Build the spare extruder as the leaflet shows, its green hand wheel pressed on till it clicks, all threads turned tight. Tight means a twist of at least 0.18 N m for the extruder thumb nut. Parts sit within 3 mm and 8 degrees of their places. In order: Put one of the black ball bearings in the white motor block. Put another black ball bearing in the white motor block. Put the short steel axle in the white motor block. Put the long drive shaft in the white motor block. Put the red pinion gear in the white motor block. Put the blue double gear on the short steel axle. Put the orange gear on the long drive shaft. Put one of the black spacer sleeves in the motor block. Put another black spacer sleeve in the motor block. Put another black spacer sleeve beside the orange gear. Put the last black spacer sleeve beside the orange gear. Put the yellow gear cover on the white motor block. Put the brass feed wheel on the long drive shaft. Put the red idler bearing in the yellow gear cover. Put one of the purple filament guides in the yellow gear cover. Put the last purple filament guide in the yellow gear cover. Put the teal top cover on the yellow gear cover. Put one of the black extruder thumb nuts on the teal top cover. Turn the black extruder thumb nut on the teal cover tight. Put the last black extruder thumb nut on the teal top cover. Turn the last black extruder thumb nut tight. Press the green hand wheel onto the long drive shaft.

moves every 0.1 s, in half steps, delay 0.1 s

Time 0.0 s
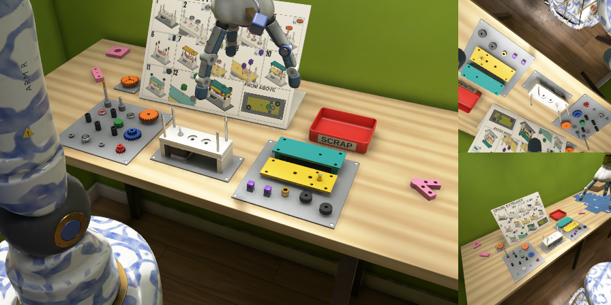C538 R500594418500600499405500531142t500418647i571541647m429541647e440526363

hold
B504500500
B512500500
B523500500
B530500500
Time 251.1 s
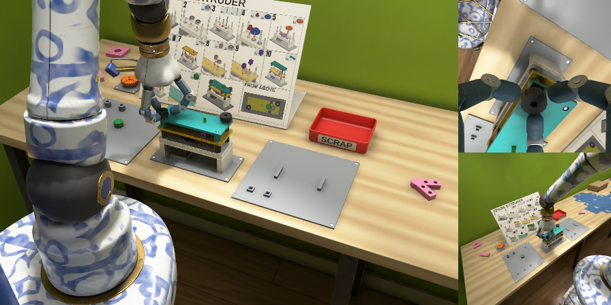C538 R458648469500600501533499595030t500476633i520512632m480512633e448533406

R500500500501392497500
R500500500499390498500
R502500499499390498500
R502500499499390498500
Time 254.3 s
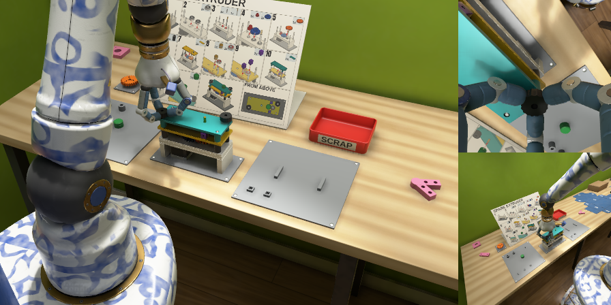C538 R458648469500600500402500520020t500482631i515508632m485510632e456534405

R501496502501616502500
R501496502501618502500
R501496502501616502500
R501496502501616502500
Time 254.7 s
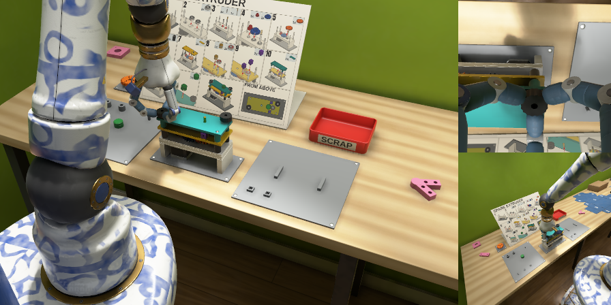C538 R458648469500600500450500586020t500482631i515508632m485509632e453533406

R501496502501616502500
R500496500501618502500
R502496499501616502500
R502496499501616502500
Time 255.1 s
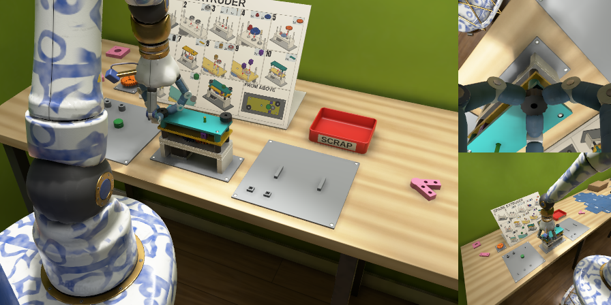C538 R458648469500600500530500595020t500482632i515508632m484509632e449533406

R500496500500618500500
R500496500499616503500
R500496500501616502500
R500496500501618502500
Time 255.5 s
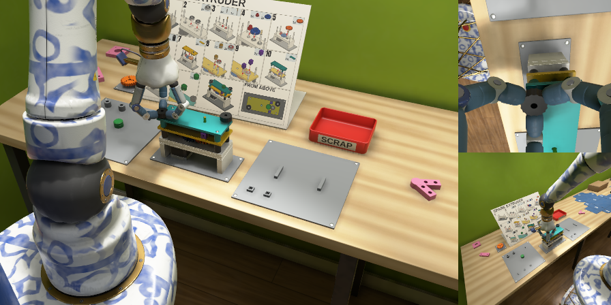C538 R458648469500600500591500542020t500482632i515508632m484509632e446533407

R500496500500616500500
R500496500500616500500
R500496500501616502500
R500496500501616502500
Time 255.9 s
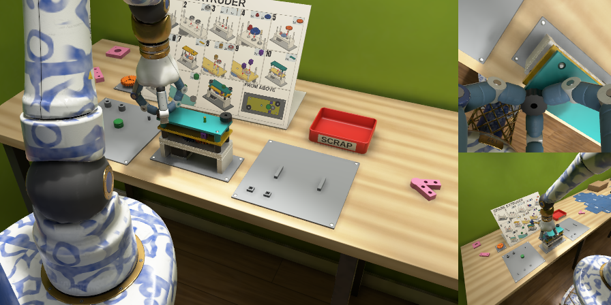C538 R458648469500600500592500460020t500482632i515508632m484509632e443533408

R498498501501616502500
R498498501500616500500
R498496501500610500500i488495492m511491492
R498496501500572500500
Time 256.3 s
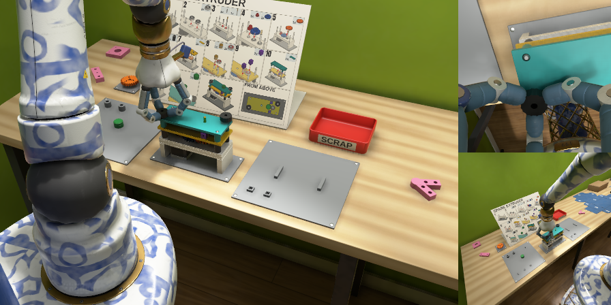C538 R458648469500600500533500406020t500482632i515509632m484509632e440533408

hold
R498496501500504500500
hold
R500500500500500500500
hold
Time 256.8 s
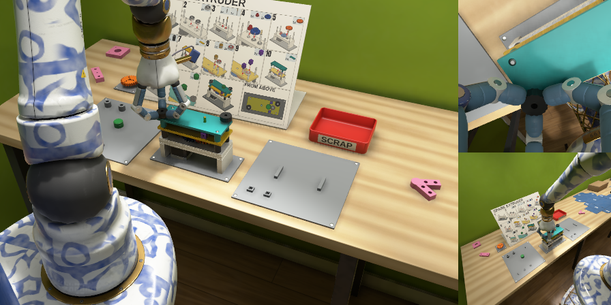C538 R458648469500600500512500401019t500482632i515509632m484509632e439534409

hold
hold
R500500500500500500500
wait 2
Rt500507496i489493492
Ri490494493m511493492
R498498501500496500500t500503499i495497497m506497497
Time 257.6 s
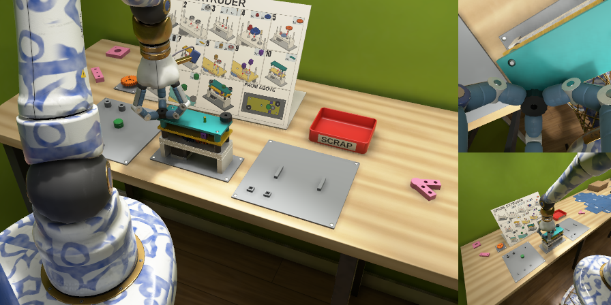C538 R458648469500600500511500401019t500482632i514509632m484508632e439534409

R498496501500492500500t500499500i499500500m501500500
R498494501500486500500i501501500m499500500
R498496501499478498500t500498500m499500500
R500498500499452498500t500498499i501501499m498501499
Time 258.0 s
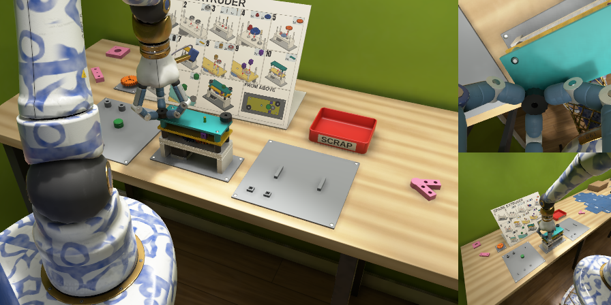C538 R458648469500600500519500402023t500481632i516511633m483509633e439533408

R500498500500420500500t500497500i502501499m497502500
R500498500500398500500m497502500
R500500500501392497500i502500499m498501500
R500500500501392497500t500499500i502500500
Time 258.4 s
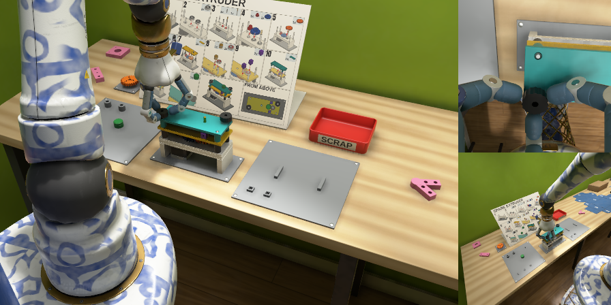C538 R458648469500600500570500428028t500478632i518512632m480511633e441533408

R502500499500390500500m500501500
R502500499500390500500
R500500500499392498500
R500498500499390498500t500499501i501500501
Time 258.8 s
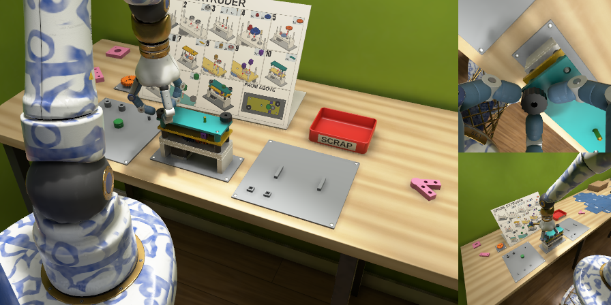C538 R458648469500600500600500499029t500477632i519512632m480511632e444533407

R500500500499390498500
R500500500500392500500
R500500500500390500500
R502498499500390500500
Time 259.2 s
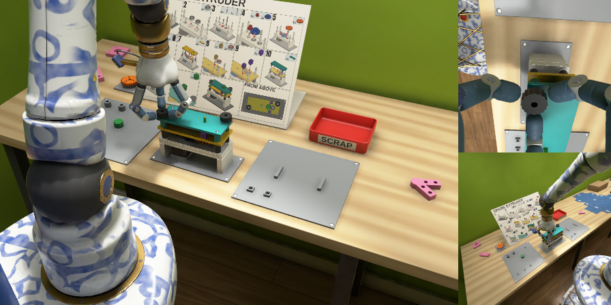C538 R458648469500600500572500570030t500477633i520512633m480511632e446533407

R502500499499392498500
R500500500499390498500
R500500500499392498500
R500500500499390498500
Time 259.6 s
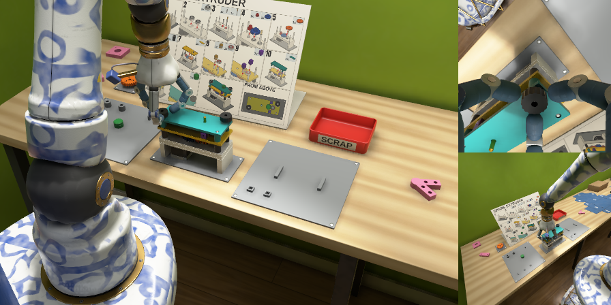C538 R458648469500600500502500600030t500476633i520512633m480511632e449533406

R500500500499390498500
R500500500500392500500
R500498500500392500500
R500500500499390498500
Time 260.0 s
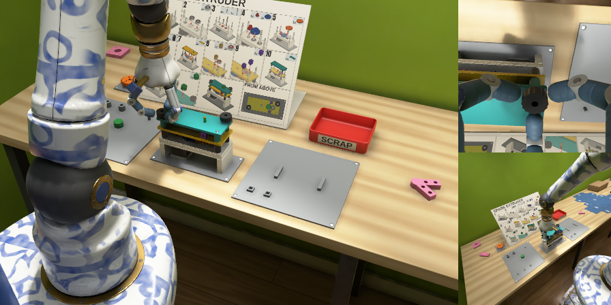C538 R458648469500600500431500572030t500476633i520512633m480511632e452533406

R500500500499390498500
R500500500499390498500
R502498499499390498500
R500500500500392500500
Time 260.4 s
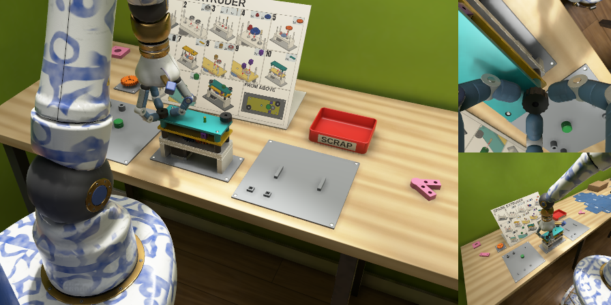C538 R458648469500600500400500502030t500476633i520512633m480511632e455534405

R500500500500390500500
R500500500499392498500e527504495
R500500500499390498500
R502500499500392500500
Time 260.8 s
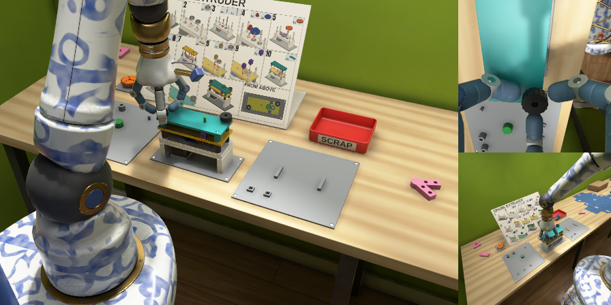C538 R458648469501600500428500431031t500476633i520512633m480511632e460534405

R502500499500392500500
R500500500499418498500
R500500500499460498500
R500500500500490500500
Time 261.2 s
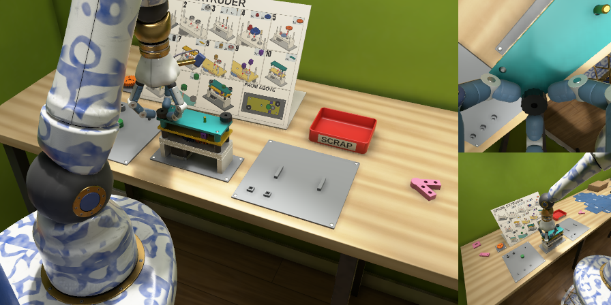C538 R458648469501600500485500401031t500476633i520512633m480511632e465536404

hold
Rt500501500i499500500
R498500501500504500500t500505500i495497500m504498500
R497500499501506502500
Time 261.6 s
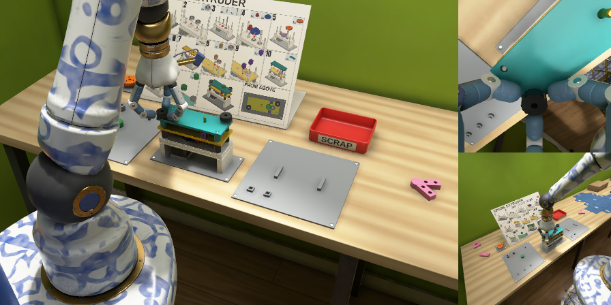C538 R458648469500600500486500401030t500477633i520512633m480511632e465536404

R498500501501516502500t500505500i495497500m504498500
R500500500500528500500t500504500i500500499m504498500
R500500500500556500500t500501498i496498497m503498498
R500500500501588502500t500503497i491495494m507495495
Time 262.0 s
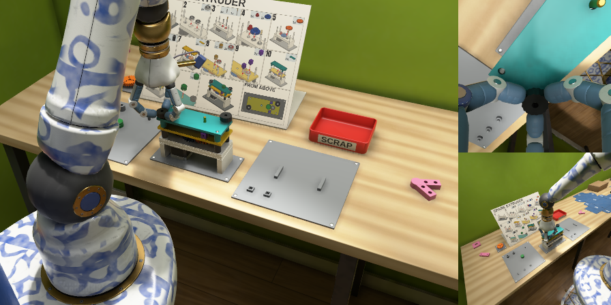C538 R458648469500600500471500404022t500482633i517509633m483510633e464535404

R500500500501608502500t500507495i486493491m511493492
R500498500499616503500t500508495m511493492
R498498501498618501500
R500498500500618500500
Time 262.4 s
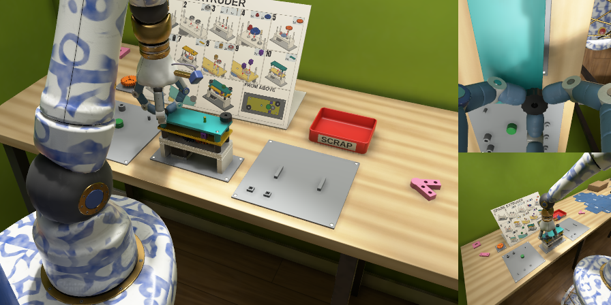C538 R458648469499600500413499451020t500482632i516508632m485510632e460534405

R500496500500616500500i487495492m510493493
R500496500501616502500
R498498501501616502500
R498496501501616502500
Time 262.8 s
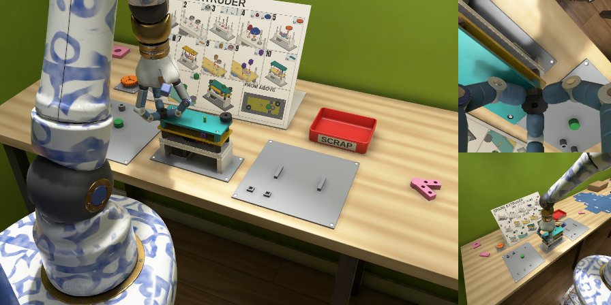C538 R458648469500600500405500533020t500482632i516508632m485510632e456534405

R500496500499616503500
R501498502499618503500
R501498502498616501500
R500496500500616500500
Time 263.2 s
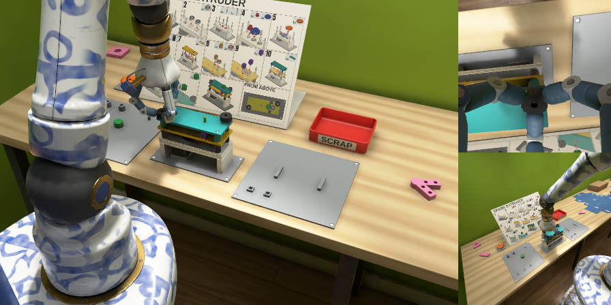C538 R458648469499600500461500592020t500482632i516508632m485509632e452533406

R498496501501616502500
R498496501501616502500
R500496500501616502500
R500498500500616500500
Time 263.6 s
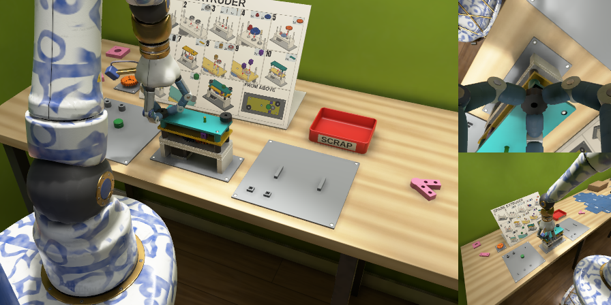C538 R458648469500600500542500591020t500482632i515508632m484509632e449533407

R498498501498616501500
R498496501499616503500m510492492
R498496501501616502500
R500496500500616500500
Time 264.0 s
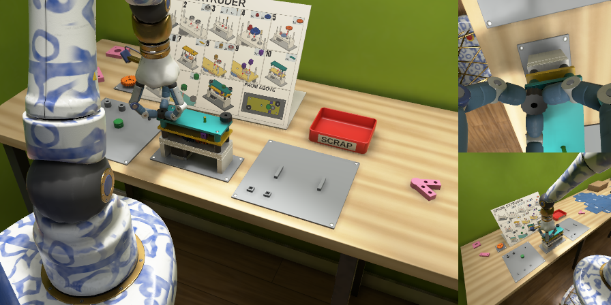C538 R458648469499600500595500530020t500482632i515508632m484509632e446533407

R498498501500616500500
R498498501501616502500
R498496501501616502500
R498496501499618503500
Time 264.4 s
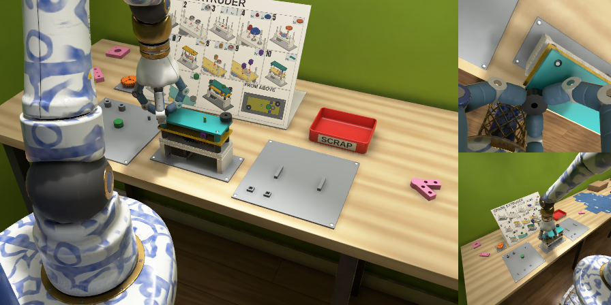C538 R458648469500600501586501450020t500482632i515508632m484509632e443533408

R498498501498618501500
R498498501498616501500
R498496501500586500500
R498496501500542500500
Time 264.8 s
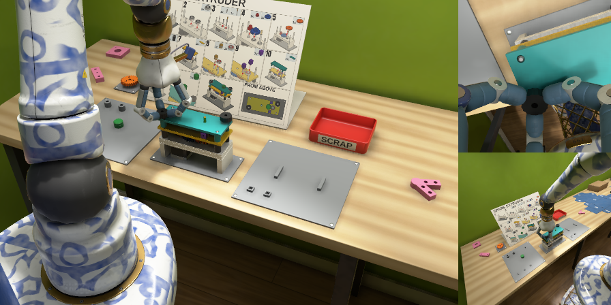C538 R458648469500600500522500402020t500482632i515509632m484509632e440534409

R498496501500512500500
hold
R500500500500500500500
hold
hold
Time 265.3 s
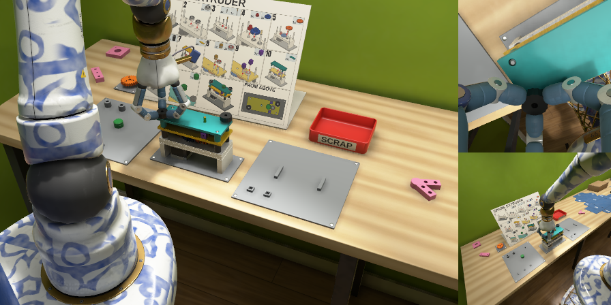C538 R458648469500600500511500401020t500482632i515509632m484509632e439534409

hold
hold
R500500500500500500500
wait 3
R498498501500496500500t500504498i492497496m507495495
R498496501500490500500t500501499i498499499m502499499
R498496501500480500500t500499500i501500500m499500500
R498496501500468500500t500498500i501500500m499501500
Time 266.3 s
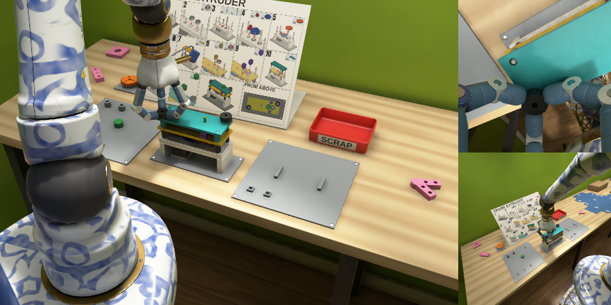C538 R458648469500600500514500401020t500482632i516509633m484509632e439534409

R498496501502440499500i501500499m498501499
R500498500502410499500t500497499i501500499m498501499
R500500500499394498500t500497500i502501499m497502500
R500500500499392498500m499501500
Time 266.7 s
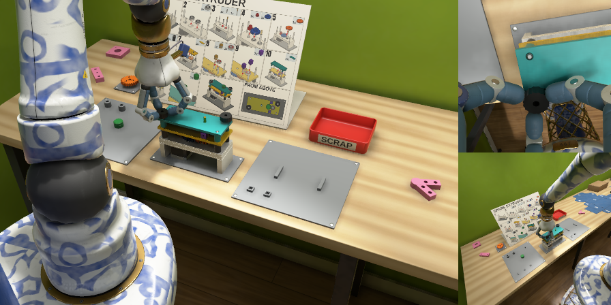C538 R458648469500600501553501415025t500480632i518510633m482510632e441533408

R500500500500392500500t500499500
R502498499502390499500t500499500i501501500
R500500500502390499500
R500500500499392498500t500499501m500500501
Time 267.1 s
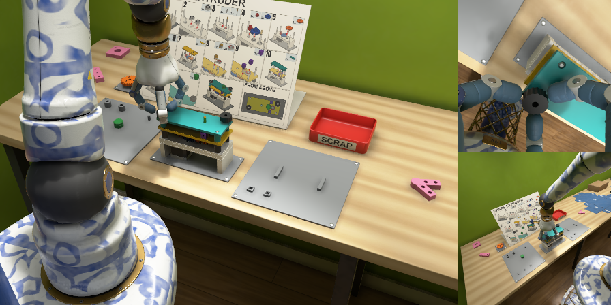C538 R458648469500600500597500477029t500477632i519511632m480511632e443533407

R500500500499390498500
R502500499500390500500
R502500499500390500500
R500498500502392499500
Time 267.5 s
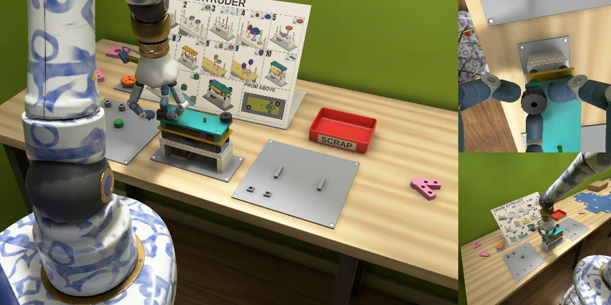C538 R458648469500600500585500553030t500476633i520512632m480511633e446533407

R500498500502392499500
R500500500499390498500
R500500500499390498500
R500500500499390498500
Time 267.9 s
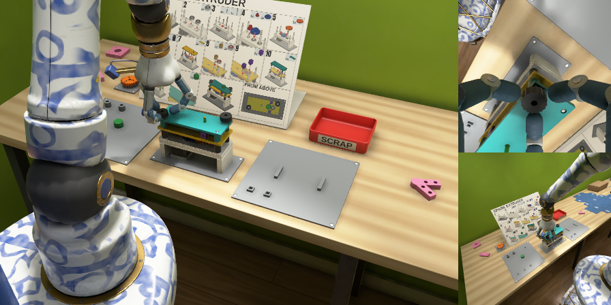C538 R458648469500600500523500597030t500476633i520512632m480511633e449533406

R502500499500390500500
R500500500500390500500
R500500500500392500500
R500500500501392497500
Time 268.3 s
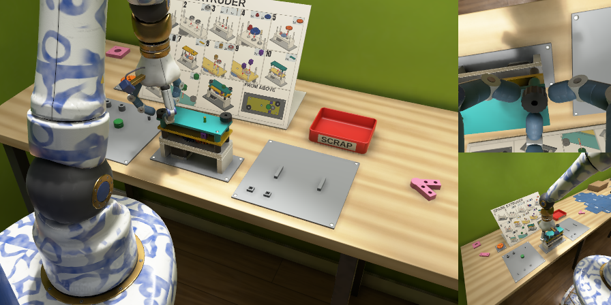C538 R458648469499600500447500585030t500476633i520512632m480511633e452533406

R502500499501392497500
R500498500499392498500
R500498500500392500500
R500500500500390500500
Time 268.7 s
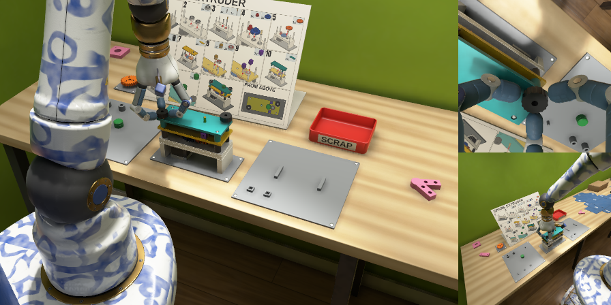C538 R458648469500600500403500523030t500476633i520512632m480511633e455534406

R500500500500390500500
R500500500501392497500
R500500500501392497500e527504495
R502500499500390500500
